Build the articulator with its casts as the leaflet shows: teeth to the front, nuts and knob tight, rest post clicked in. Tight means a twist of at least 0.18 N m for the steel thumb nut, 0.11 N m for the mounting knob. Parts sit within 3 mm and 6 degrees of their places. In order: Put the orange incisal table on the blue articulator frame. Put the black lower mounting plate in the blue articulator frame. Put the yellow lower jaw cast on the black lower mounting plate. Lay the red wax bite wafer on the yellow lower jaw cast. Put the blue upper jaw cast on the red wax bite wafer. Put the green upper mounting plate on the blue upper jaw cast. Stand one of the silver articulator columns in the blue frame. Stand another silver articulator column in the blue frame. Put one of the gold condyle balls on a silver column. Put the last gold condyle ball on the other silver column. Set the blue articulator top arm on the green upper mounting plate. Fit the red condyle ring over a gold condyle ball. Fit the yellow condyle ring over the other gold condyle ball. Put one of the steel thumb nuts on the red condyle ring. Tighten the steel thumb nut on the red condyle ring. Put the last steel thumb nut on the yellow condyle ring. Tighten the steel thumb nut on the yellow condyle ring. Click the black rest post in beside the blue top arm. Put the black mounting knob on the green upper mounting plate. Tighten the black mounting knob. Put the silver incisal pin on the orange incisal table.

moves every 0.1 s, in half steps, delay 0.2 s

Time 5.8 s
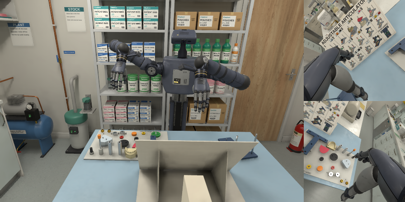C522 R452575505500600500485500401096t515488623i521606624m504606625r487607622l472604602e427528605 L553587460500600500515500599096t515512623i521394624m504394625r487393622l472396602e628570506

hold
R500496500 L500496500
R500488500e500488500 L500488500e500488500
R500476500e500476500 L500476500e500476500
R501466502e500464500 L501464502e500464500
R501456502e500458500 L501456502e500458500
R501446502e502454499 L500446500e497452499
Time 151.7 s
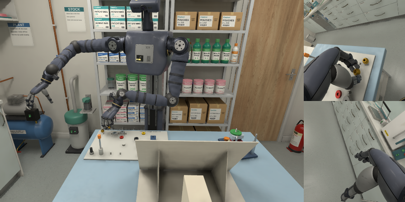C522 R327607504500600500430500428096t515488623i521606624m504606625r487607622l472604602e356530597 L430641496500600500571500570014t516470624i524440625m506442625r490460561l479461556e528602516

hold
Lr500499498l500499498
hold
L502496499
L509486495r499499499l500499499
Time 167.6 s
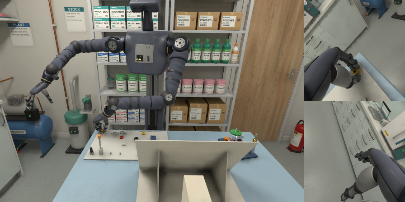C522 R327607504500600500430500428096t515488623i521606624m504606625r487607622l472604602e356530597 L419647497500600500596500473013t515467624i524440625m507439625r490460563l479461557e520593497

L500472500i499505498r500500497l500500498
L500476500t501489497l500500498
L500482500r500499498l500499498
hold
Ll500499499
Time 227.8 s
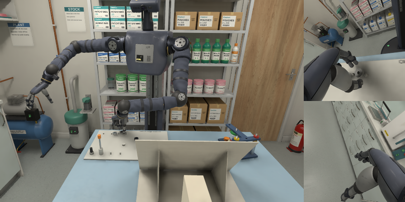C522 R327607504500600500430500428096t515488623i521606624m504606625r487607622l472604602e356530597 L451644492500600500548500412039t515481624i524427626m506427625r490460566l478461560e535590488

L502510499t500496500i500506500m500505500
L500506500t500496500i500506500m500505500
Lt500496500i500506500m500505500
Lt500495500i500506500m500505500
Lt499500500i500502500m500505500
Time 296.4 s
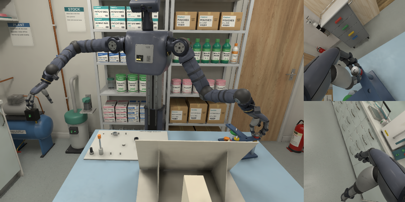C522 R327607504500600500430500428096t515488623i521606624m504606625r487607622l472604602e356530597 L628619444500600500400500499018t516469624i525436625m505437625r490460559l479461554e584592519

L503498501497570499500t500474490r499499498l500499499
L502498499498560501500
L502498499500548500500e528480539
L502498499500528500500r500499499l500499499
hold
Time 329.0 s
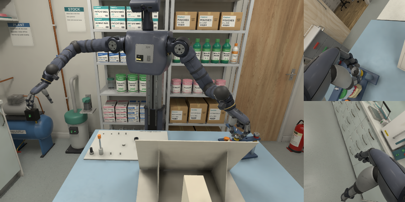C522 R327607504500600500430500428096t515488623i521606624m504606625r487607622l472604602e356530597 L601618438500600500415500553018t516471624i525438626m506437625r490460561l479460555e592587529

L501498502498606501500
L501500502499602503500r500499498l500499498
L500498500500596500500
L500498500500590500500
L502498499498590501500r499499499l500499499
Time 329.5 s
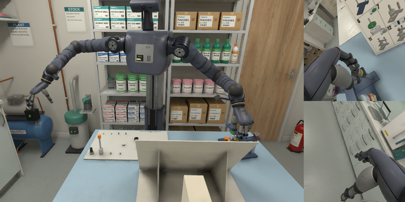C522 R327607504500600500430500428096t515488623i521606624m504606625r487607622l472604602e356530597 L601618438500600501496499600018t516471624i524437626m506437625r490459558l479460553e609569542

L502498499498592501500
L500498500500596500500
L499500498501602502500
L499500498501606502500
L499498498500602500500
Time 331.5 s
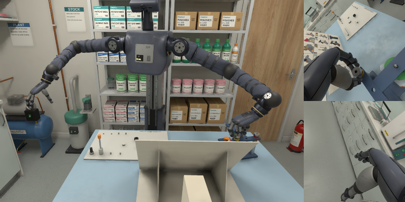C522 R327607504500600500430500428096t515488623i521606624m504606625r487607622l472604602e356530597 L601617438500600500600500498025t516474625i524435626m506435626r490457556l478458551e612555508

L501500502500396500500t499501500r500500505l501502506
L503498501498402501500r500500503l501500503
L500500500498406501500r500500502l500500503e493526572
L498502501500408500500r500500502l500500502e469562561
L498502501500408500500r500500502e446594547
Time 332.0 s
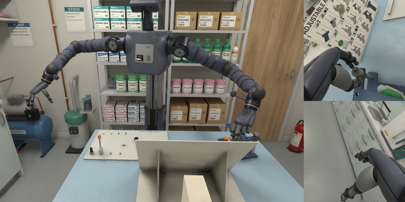C522 R327607504500600500430500428096t515488623i521606624m504606625r487607622l472604602e356530597 L601617438500600500565500576034t515478625i524429626m506429626r490459562l479460556e616556532

L499500498499406498500r500500502e439592527
L499502498499402498500m501500500l501500501
L499502498500398500500r500501501
L499502498502394499500r500501501l500501501
L499502498502390499500
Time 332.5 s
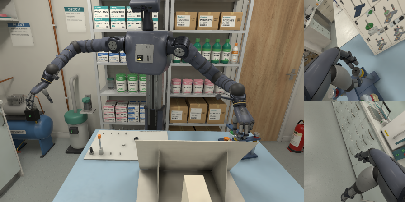C522 R327607504500600500430500428096t515488623i521606624m504606625r487607622l472604602e356530597 L601617438500600500494500600034t515478625i524429626m506429626r490459565l478460558e605575542

L497502499502390499500
L497502499503404501500
L496502498503430501500
L496502500502460499500
L498500501503482498500
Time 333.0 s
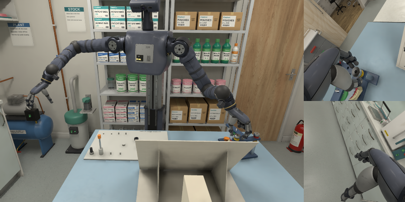C522 R327607504500600500430500428096t515488623i521606624m504606625r487607622l472604602e356530597 L602617438500600499411500545034t515478625i524429626m507429626r490460566l478461560e587591528

hold
hold
hold
L497500499501502502500t500491500i500511500m500509500
L497502499t500496499i499504499m500502499
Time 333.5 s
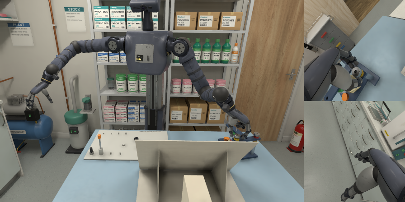C522 R327607504500600500430500428096t515488623i521606624m504606625r487607622l472604602e356530597 L602617438501600500404501527034t515478625i524429626m507429626r490460566l478461560e583593522

L500500500501504502500t500491498i499506498m499505498r500500499l501499499
L500500500t500496500i500503499m500501500r500500501l501500500
Lt500502500i500501500m500499500
L500500500500502500500t500495498i499503499m500502499r500500499l500500499
L500500500500504500500t501487496i499506498m500506498r500500497l500500497
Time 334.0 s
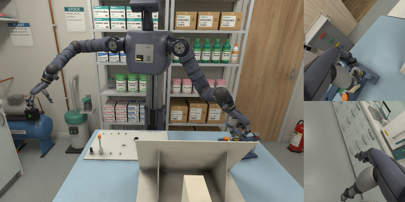C522 R327607504500600500430500428096t515488623i521606624m504606625r487607622l472604602e356530597 L601618438500600501404499529022t515471624i524435625m506433625r490460566l479461559e583593523

L500500500500506500500t501486496i499507498l501500497
L500498500500516500500t501488497i499507498m500506498r500500497l501499497
L501498502498530501500t501487497i499507498m499507498r500500497
L501500502498562501500r500500497l500500498e547476554
L501500502500592500500t500486496i499507498r500500497l500500498
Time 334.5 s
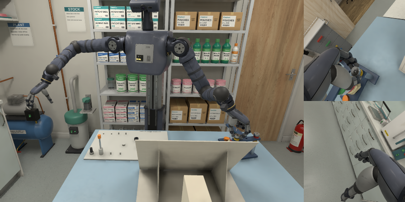C522 R327607504500600500430500428096t515488623i521606624m504606625r487607622l472604602e356530597 L601618438500600501408499538020t516470623i524436625m506434625r490460562l479460556e584592524

L501500502500608500500t500485495i499507498m500507497l500500498
L503500501498610501500t500484495i499508498m501508497r500499497l500499498
L502500499498608501500l500499498
L502500499498606501500t499485495
L502500499499602503500r500499499l500499499
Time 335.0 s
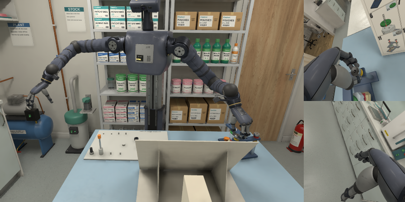C522 R327607504500600500430500428096t515488623i521606624m504606625r487607622l472604602e356530597 L601618438500600501469499595019t517470624i524437625m506435625r490460558l479460553e600581539

L502498499499598503500e538446474
L501498497499596503500
L499500498498598504500t499484495r499499499
L499500498497602502500
L499500498498608501500
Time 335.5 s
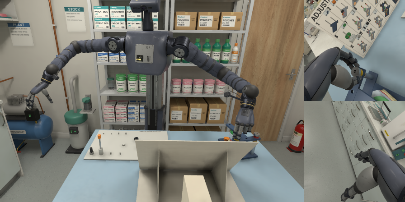C522 R327607504500600500430500428096t515488623i521606624m504606625r487607622l472604602e356530597 L601618438500600501556499583019t516470624i524437625m507435625r490459557l478458551e612565536

L498500497501608502500
L498498497501602502500
L499498498500592500500
L499498498500574500500
L499498498501550502500
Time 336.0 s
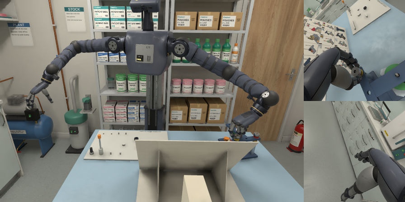C522 R327607504500600500430500428096t515488623i521606624m504606625r487607622l472604602e356530597 L601618438500600500600500503019t516471624i524438625m507436625r490458556l478458551e612558512

L497498499501526502500
hold
hold
hold
L497498499500496500500t499488497i499504499m500505498r500499500
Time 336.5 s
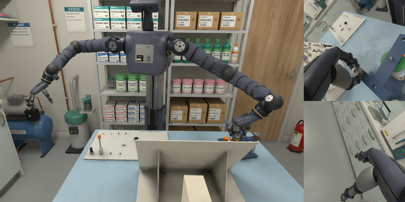C522 R327607504500600500430500428096t515488623i521606624m504606625r487607622l472604602e356530597 L602618438500600500596500472019t516470624i524437625m507435625r490458556l478458551e608557502

L497498499500492500500t500496499i500501499m500501499r500499500
L497498499500482500500t500501500i500499500m500499500r500501500
L497500499500468500500t500502500i500498500m500498500r500501500
L497500499500442500500t500503500i500497500m500497500
L498502501501418502500t500503500i500496500m500496500
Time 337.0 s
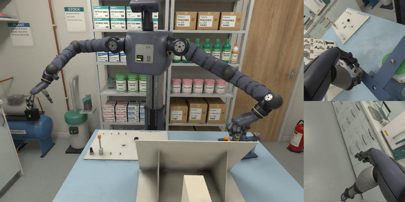C522 R327607504500600500430500428096t515488623i521606624m504606625r487607622l472604602e356530597 L601618438500600500598500482022t516473624i525436625m507434625r490458556l478458551e609557504

L499502503503402501500
L501500502502394499500
L503498501500394500500
L501498502498396501500i499498500r500501504l500501501
L498500501499400498500t499501500m500499500l501502505e476548576
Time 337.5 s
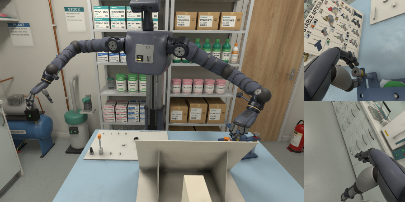C522 R327607504500600500430500428096t515488623i521606624m504606625r487607622l472604602e356530597 L601618438500600501581499559030t516476624i525432625m507430625r490458556l478458551e614559523

L500500500499402498500r500501507l500501504e454574556
L501500497500402500500l500501502e449574536
L500502500500400500500r500500504l500500502
L497502499502396499500r500500502
L499502498502392499500r500500502
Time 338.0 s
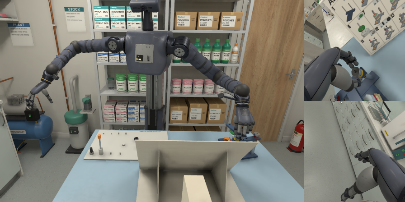C522 R327607504500600500430500428096t515488623i521606624m504606625r487607622l472604602e356530597 L601618438499600500503500600032t515477624i524430625m507429625r490460564l478460556e608572541

L499502498501390497500l500500502
L499502498503390498500
L499500498503396498500
L497500499503420498500l501500501
L497500499503448498500
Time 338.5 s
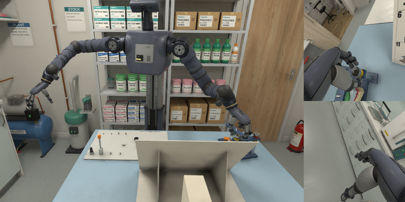C522 R327607504500600500430500428096t515488623i521606624m504606625r487607622l472604602e356530597 L601618438499600499418499558033t515477624i524430625m507429625r490460566l478460558e591589533

L498502501502474499500
Ll500501501
hold
hold
L501498497503500501500t500496500i500504500m500504500
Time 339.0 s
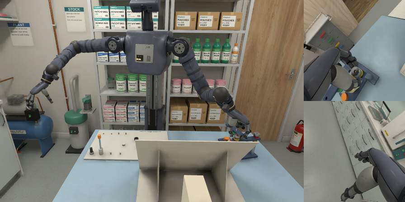C522 R327607504500600500430500428096t515488623i521606624m504606625r487607622l472604602e356530597 L601618438500600500404500528033t515477624i524430625m507429625r490460566l479461560e582593523

L501498497503502501500t500489500i500511500m500511500
Lt500489500i500511500m500511500
L501500502500502500500t500498500i499500500m499500500r500500499l500500499
L501500502500502500500t501492497i499499499m499502498r500500498l501499498
Lt501485495i499503498m499505497r500500497l501500497
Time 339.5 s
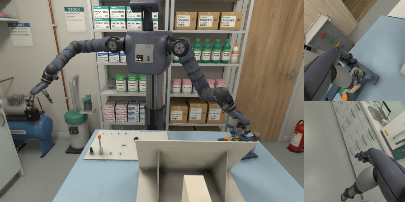C522 R327607504500600500430500428096t515488623i521606624m504606625r487607622l472604602e356530597 L601617438500600501404499529020t515472625i524437626m507435626r490460566l478461560e583593522

L500500500500504500500t501486495i499505498m500506497r500500497l501499497
L501500502500506500500t501486495i499506498m500507497r500500497
L503498501500516500500t501486495r500500497l501500498
L503498501500530500500t500491498i500503499m500505498r500500497l500500498
L503498501500562500500t499490497r500500497l500500498
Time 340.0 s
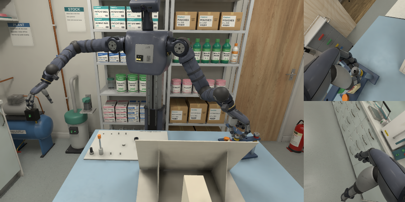C522 R327607504500600500430500428096t515488623i521606624m504606625r487607622l472604602e356530597 L601618438500600501406499533019t516470624i523436625m506435625r490460562l479460556e583593523

L503498501498592501500t499488497i499504499m500505498r500499497l500500498
L503500501498608501500t499486496i499505499m500506498l500499498e573446575
L503498501498610501500t499485496r500499498l500499498
L503498501498608501500t498484495i499507498m500508497
L502498499499606503500r500499499l500499499
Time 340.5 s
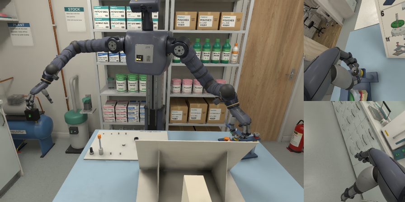C522 R327607504500600500430500428096t515488623i521606624m504606625r487607622l472604602e356530597 L601618438500600502451499587019t517470624i523436625m506435624r490459558l479460553e595586536

L502498499499602503500l500499499
L503498498498598501500e538448474
L503498498497598502500r499499499
L501498497499602503500
L501498497499606503500
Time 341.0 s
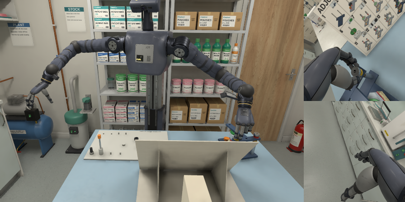C522 R327607504500600500430500428096t515488623i521606624m504606625r487607622l472604602e356530597 L601618438501600502541498591019t516470624i523436625m507435624r490458557l478458551e611568538

L500498496499608503500
L500498496499608503500
L500498496499604503500
L498496497501592502500
L498496497501570502500
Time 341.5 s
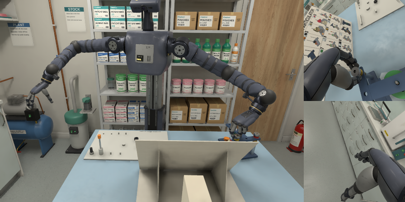C522 R327607504500600500430500428096t515488623i521606624m504606625r487607622l472604602e356530597 L602618438500600501598499519019t516470624i523437625m507435624r490458556l478458551e613560517

L498496497501546502500
L499496498500524500500t497484495m499508498r500499500
hold
hold
hold
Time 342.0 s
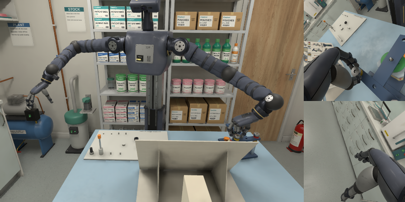C522 R327607504500600500430500428096t515488623i521606624m504606625r487607622l472604602e356530597 L602618438500600501596500473019t516470624i523437625m506435625r490457556l478458551e607558502

L496498498498496501500t498490497i500504499m500505498
L496498498498490501500t500498500i500501500m500501500
L498498497500480500500t500501500i500499500m500499500
L498498497500468500500t500502500i500497500m500497500
L499500498500442500500t500503500i500496500m500496500
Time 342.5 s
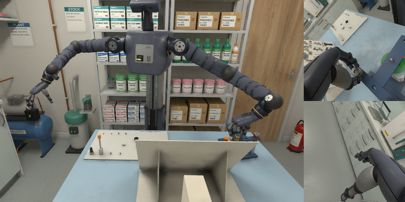C522 R327607504500600500430500428096t515488623i521606624m504606625r487607622l472604602e356530597 L602618438500600501597500477021t516471624i524436625m506435625r490457556l478458551e608558503

L500502500500418500500t500503500i499497500m500496500
L499502503500402500500
L499500503500394500500
L501498502500394500500
L501498502499398498500t500501500i501499500r500501502l500501501e494526586
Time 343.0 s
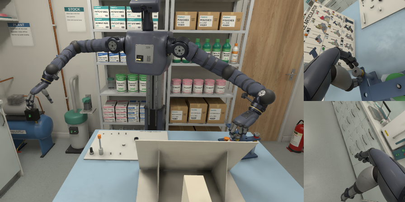C522 R327607504500600500430500428096t515488623i521606624m504606625r487607622l472604602e356530597 L601618438500600501590499543030t516476624i523432625m506430625r490457556l478458551e613559518

L500500500499400498500r500500504l501502505e472554573
L499500498499400498500i500498500r500501504l500501504e452578555
L499500498500398500500r500503504l501502504e446576535
L499500498500396500500r500502504l501502503
L497502499501396497500t499501500r500501505l501501503
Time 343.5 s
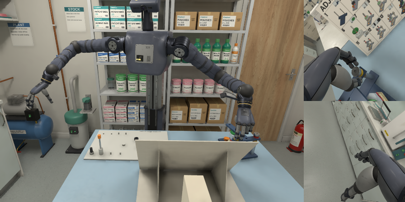C522 R327607504500600500430500428096t515488623i521606624m504606625r487607622l472604602e356530597 L601618438500600501519499598031t516476624i523430625m506430625r490458560l478460555e609570539

L499502498501394497500
L499502498501390497500
L499502498502388499500l500499501
L496500498503398498500
L496500498503422498500l500500501
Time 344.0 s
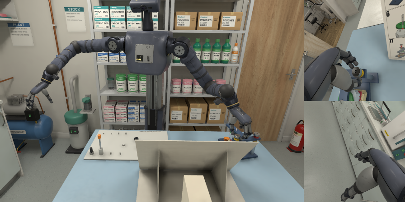C522 R327607504500600500430500428096t515488623i521606624m504606625r487607622l472604602e356530597 L602618438499600500429500571033t515477624i523429625m506430625r490460566l479461559e593587536

L497500499503450498500
L498502501503476501500
hold
hold
hold
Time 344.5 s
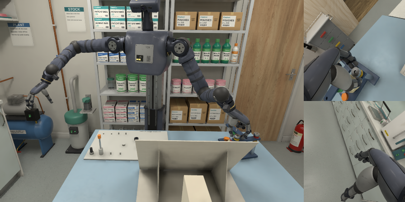C522 R327607504500600500430500428096t515488623i521606624m504606625r487607622l472604602e356530597 L601618438500600500404500527033t515477624i523429625m506430625r490460566l478461560e581594522

L498500501501502497500t500494500i501504500m500506500
Lt500488500i501510500m500512500
L501500502500502500500i500511500
L501500502500502500500t501500500i500501500m500501499
L500502500500504500500t501493497i499499499m500503497r500500499l500500499
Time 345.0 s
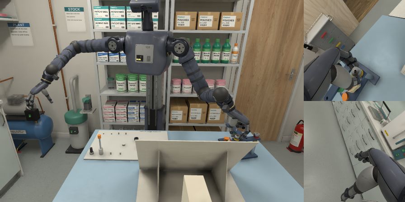C522 R327607504500600500430500428096t515488623i521606624m504606625r487607622l472604602e356530597 L601618438501600501404500528023t515472624i524434625m506435626r490460566l478461560e581594522

Lt501485495i499502498m500506496r500500497l501500497
L500500500500504500500t501484495i499505498m500508497
L500500500500506500500m500508497r500500497l501499497
L502498499500514500500t500489497i499504499m500507498r500500497l501499497
L502498499500530500500
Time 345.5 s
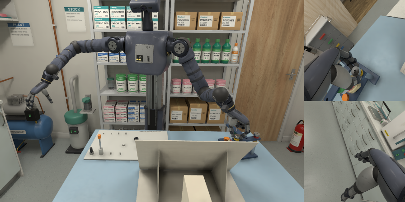C522 R327607504500600500430500428096t515488623i521606624m504606625r487607622l472604602e356530597 L601618438501600501405500531020t516470624i524436624m506435625r490460563l479461557e582594523

L503500501500562500500r500500497l500500498
L501500502498592501500t500487496l500500498
L501500502499608503500r500499497l500500498e573444575
L503500501501610502500t499485496i500505499m500508497l500499498
L502500499500608500500t499484495i499506498m500509496r500499498
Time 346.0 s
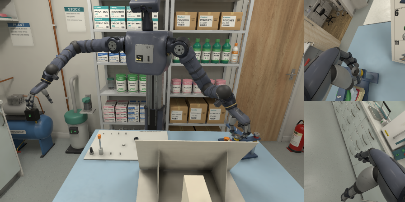C522 R327607504500600500430500428096t515488623i521606624m504606625r487607622l472604602e356530597 L601618438501600501434500575020t516470624i523436625m506436625r490460559l479460553e590590533

L500500500498606501500t499483495r500499499l500499499
L500498500499602503500r500499499l500499499e559428497
L502498499499598503500r500499499
L502498499499598503500
L500498500501598502500e516472439
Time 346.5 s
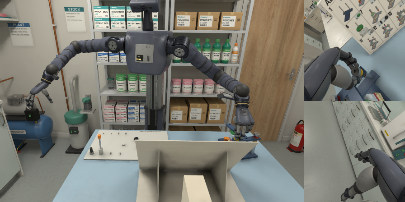C522 R327607504500600500430500428096t515488623i521606624m504606625r487607622l472604602e356530597 L601618438501600501524499597019t516470624i523436624m506436625r490458557l478459551e608571541

L499500498501602502500t499483495m499510497r499499499
L499500498501606502500
L497500499501608502500
L499498498501606502500
L499498498501594502500
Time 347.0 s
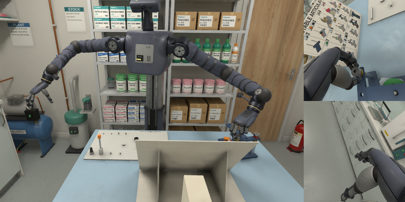C522 R327607504500600500430500428096t515488623i521606624m504606625r487607622l472604602e356530597 L601618438501600501588499547019t515471624i523436624m506436625r490457556l478458551e613562523

L500498500501572502500
L498498501502548499500
L498498501502524499500
Lt498483494i500505499m500509496
hold
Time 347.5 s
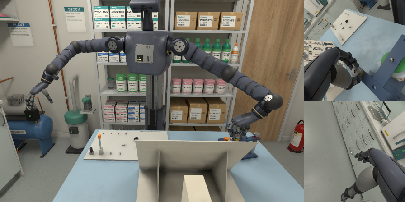C522 R327607504500600500430500428096t515488623i521606624m504606625r487607622l472604602e356530597 L602618438501600500596499474019t516471624i523436624m506436626r490457556l478458551e608558503

Lt497488496i500502500m500507497r500499500
L497498499
Lt498489497m500506498
L497498499500498500500t499495499i500501500m500503499
L497500499500494500500t501500500i500500499m500499500r500501500
L498500501500484500500t500501500i500498500m500498500
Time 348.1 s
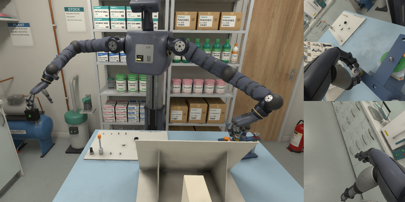C522 R327607504500600500430500428096t515488623i521606624m504606625r487607622l472604602e356530597 L602618438501600501596500473020t515471624i524436625m506436626r490457556l478458551e607558502

L500500500500474500500t500502500i500497500m500497500
L500500500500450500500t500503500i500496501m500496500
L500502500499424498500t500504500i500496501m500495500r500501502l500501501
L501502502499406498500r500502506l501502505
L502500503500396500500i500498500l500501504
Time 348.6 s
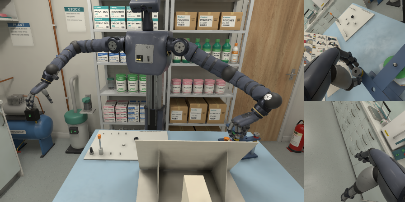C522 R327607504500600500430500428096t515488623i521606624m504606625r487607622l472604602e356530597 L601618438500600501600500494027t515475624i524433625m506433626r490458556l478458551e610558507

L502498503500394500500l501502503
L501498502499396498500m501500500r500500502l501501504
L500500500497400499500r500500502e480542578
L499500498497400499500r500500502l500499503e453576561
L499500498499398498500r500500502l500500502e443582541
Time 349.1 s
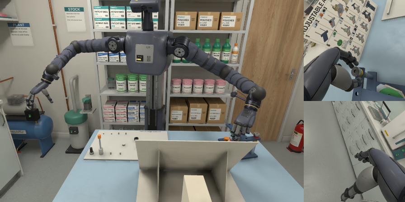C522 R327607504500600500430500428096t515488623i521606624m504606625r487607622l472604602e356530597 L601618438501600502565498576033t515477624i524430625m506429626r490460562l479461556e614562532

L499500498499398498500r500500502l500500501
L499502498499396498500
L499502498501394497500r500500501
L499502498502390499500
L497502499502390499500
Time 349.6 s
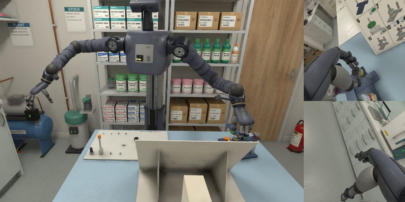C522 R327607504500600500430500428096t515488623i521606624m504606625r487607622l472604602e356530597 L602618438500600500478500598033t515477624i524430625m507429626r490460565l479461559e601580541

L497502499501392497500
L497500499501414497500
L496500498502442499500
L497500499504470500500
hold
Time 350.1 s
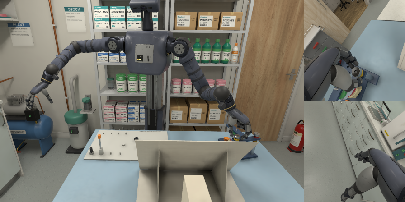C522 R327607504500600500430500428096t515488623i521606624m504606625r487607622l472604602e356530597 L602618438500600499411500546033t515477624i524430625m507429626r490460566l479461559e583594526

L501500502502498499500
hold
Lt500496500i500503500m500504500
L499500498500502500500t500488500i500512500m500513500
L499500498498502501500t500495500i500505500m500504500
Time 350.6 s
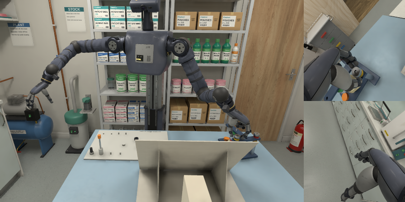C522 R327607504500600500430500428096t515488623i521606624m504606625r487607622l472604602e356530597 L602618438501600501404501527033t515477624i524430625m507429626r490460566l479461559e580595522

L500500500498502501500t500493498i499503499m500503498r500500499l500500499
Lt501487495i499503498m499505496r500500497l501500497
L502500499500502500500t502482494i499507497m499508496
L502500499500504500500r500500497l501499497
L503498501500504500500m500508497r500500497
